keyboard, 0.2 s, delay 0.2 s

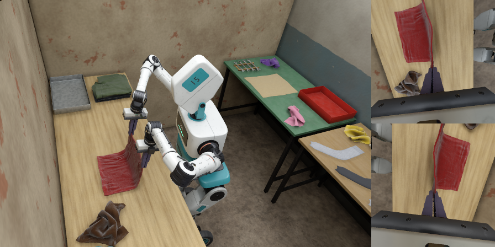R -194 1147 1194, -17 98 -7, -91 -18 -38, 4. L -93 1147 958, -17 98 -7, 91 18 38, 3. Base. Camera 2134, 7 66 75, 99 -11 0

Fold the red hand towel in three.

R> d13 f16 w5 i1 l2 z2 L> d13 f16 w6 i1 l2 x3
